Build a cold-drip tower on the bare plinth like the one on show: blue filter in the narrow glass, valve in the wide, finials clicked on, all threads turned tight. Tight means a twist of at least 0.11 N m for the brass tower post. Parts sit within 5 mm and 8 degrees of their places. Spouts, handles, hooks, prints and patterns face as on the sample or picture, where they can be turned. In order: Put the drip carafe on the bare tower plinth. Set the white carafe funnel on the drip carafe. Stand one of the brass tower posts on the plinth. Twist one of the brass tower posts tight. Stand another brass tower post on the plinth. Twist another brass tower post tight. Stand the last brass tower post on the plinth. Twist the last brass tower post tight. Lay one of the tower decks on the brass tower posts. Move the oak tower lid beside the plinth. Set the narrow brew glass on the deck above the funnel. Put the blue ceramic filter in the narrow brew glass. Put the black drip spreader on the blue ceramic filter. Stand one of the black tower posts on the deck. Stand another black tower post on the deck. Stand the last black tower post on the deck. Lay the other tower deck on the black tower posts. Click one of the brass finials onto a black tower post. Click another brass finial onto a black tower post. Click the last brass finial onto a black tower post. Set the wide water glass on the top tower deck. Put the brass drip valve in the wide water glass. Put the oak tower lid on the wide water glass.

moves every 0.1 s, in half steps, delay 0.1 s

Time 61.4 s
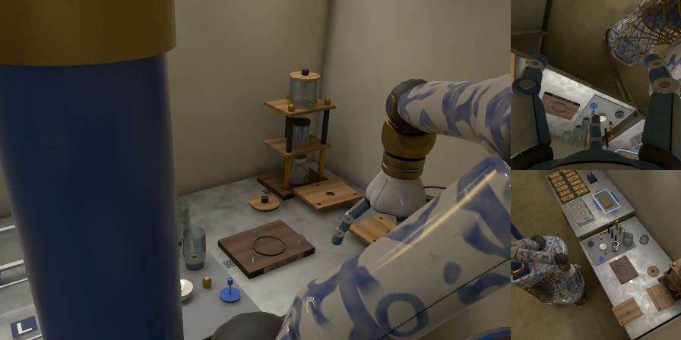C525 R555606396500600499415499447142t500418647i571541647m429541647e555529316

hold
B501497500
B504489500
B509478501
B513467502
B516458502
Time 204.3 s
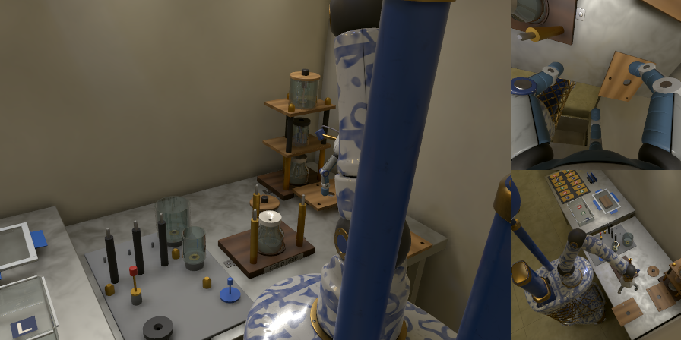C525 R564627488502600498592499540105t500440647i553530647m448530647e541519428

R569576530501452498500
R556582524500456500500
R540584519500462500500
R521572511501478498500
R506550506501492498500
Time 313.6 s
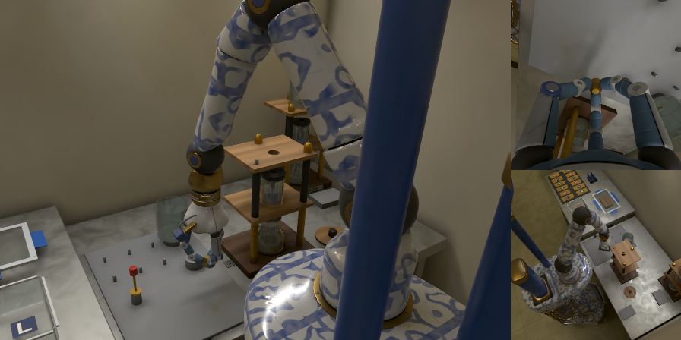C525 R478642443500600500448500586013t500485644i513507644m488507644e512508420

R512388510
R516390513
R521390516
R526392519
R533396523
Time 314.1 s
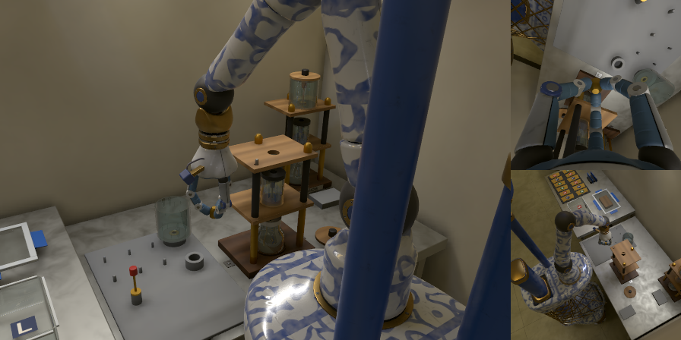C525 R483612446500600500448500586014t500485644i513507644m488507644e531497405

R539398528
R547404535
R552414541
R562432547
R566456549i479487485
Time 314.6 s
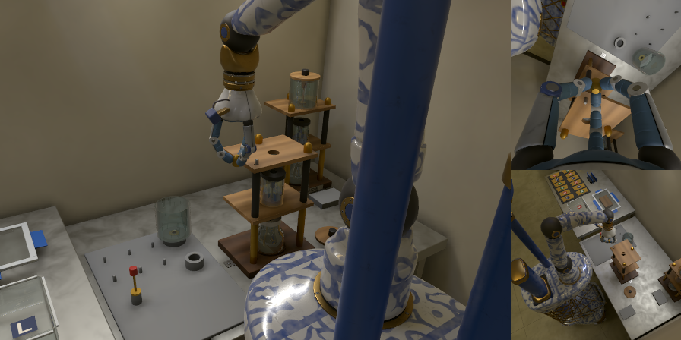C525 R496588456499600499448500586014t500485644i513507644m488507644e541494395

R546492536
R523520520
R509520508501502498500
R503508502
hold
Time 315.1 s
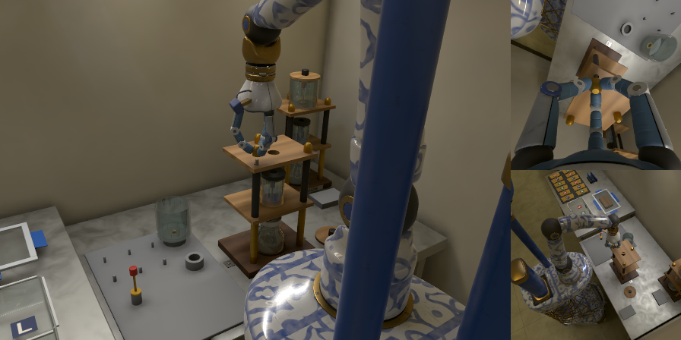C525 R503589461500600499449501586014t500485644i513507644m488507644e541494397

hold
Rt500520489i476485482m524485482
R499504502501500498500t500522487i473484479m526484479
R499508502m527484479
R499510502500500496500t500522486
R500510500
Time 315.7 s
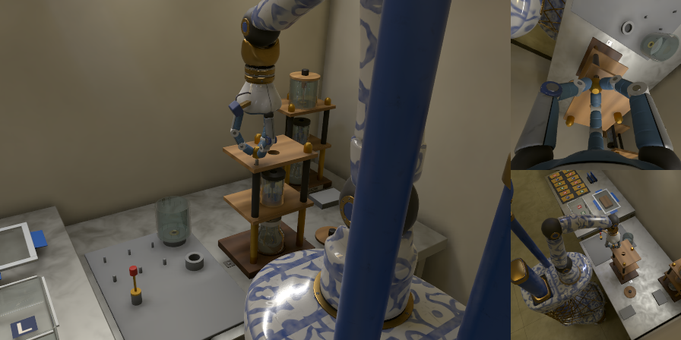C525 R503591461501600500449501586013t500485644i513507644m488507643e541494398

R500510500
R500510500
R500510500
R500510500
R500508500
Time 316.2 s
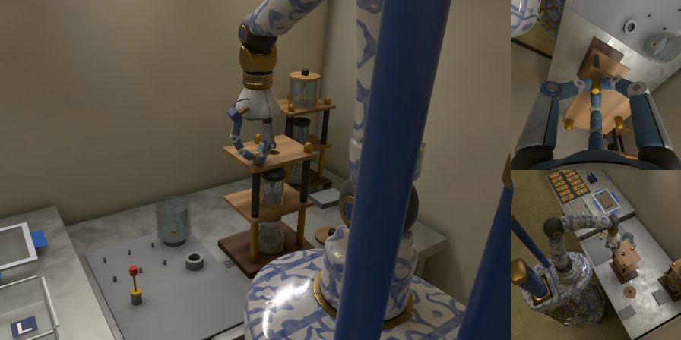C525 R503594461502600500449501586013t500485644i513507644m488507643e540495399

R500510500
R500510500
R500514500
R500518500
R500522500
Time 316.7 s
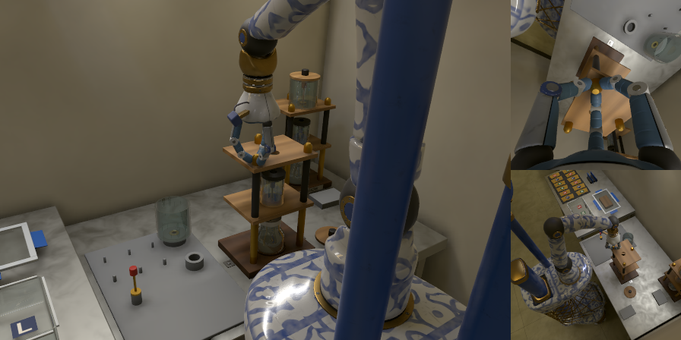C525 R503595461502600500449501586013t500485644i513507643m488507643e540495399

R500526500
R500526500
R500524500
hold
R499500502
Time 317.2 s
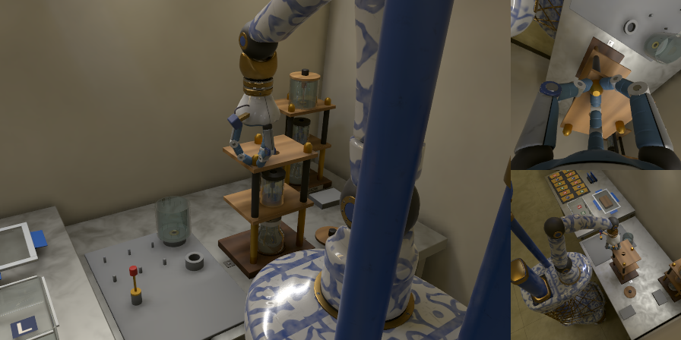C525 R503596461502600500449501586012t500486642i513507643m489506642e539495400

R499500502500500500500
hold
hold
hold
hold
